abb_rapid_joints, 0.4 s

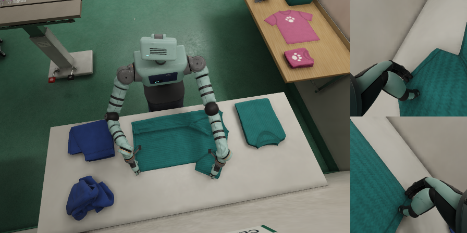R joints 49 40 -17 86 63 -88 43, 644 -262 14, 0 0 -100, 99 15 0, 29, tips 12 19 104, 18 61 106, 3 61 105. L joints 75 23 -3 33 59 -73 -9, 749 219 14, 0 0 -100, -88 47 0, 30, tips 13 -18 104, 18 -60 105, 3 -61 105. Torso joints 176. Base. Camera 773 -30 1147, -37 6 -93, 17 99 0
T_ROB_R: MoveAbsJ [49.0,39.7,-17.1,86.0,63.1,-88.0,42.9], vmax, fine, tool0;
T_ROB_R: g_MoveTo 29.3;
T_ROB_R: Set_thumb [12.2,18.8,104.1];
T_ROB_R: Set_index [17.6,60.6,105.5];
T_ROB_R: Set_middle [3.4,60.9,105.5];
T_ROB_L: MoveAbsJ [75.0,22.6,-3.0,32.5,59.4,-72.9,-8.9], vmax, fine, tool0;
T_ROB_L: g_MoveTo 30.1;
T_ROB_L: Set_thumb [12.5,-17.7,104.4];
T_ROB_L: Set_index [17.7,-60.1,105.5];
T_ROB_L: Set_middle [3.3,-60.6,105.2];
Set_torso [176.3];
Set_base [0.0,0.0,0.0];

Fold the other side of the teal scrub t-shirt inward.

T_ROB_R: MoveAbsJ [49.0,39.5,-17.2,85.4,62.8,-87.3,42.5], vmax, fine, tool0;
T_ROB_R: g_MoveTo 30.3;
T_ROB_R: Set_thumb [12.2,17.8,105.1];
T_ROB_R: Set_index [17.5,59.8,105.5];
T_ROB_R: Set_middle [3.4,61.0,105.5];
T_ROB_L: MoveAbsJ [75.6,22.5,-3.0,30.8,59.3,-71.8,-10.0], vmax, fine, tool0;
T_ROB_L: g_MoveTo 30.0;
T_ROB_L: Set_thumb [12.7,-18.5,104.6];
T_ROB_L: Set_index [17.7,-60.4,105.5];
T_ROB_L: Set_middle [3.3,-59.9,105.3];
Set_base [-0.1,0.0,0.0];
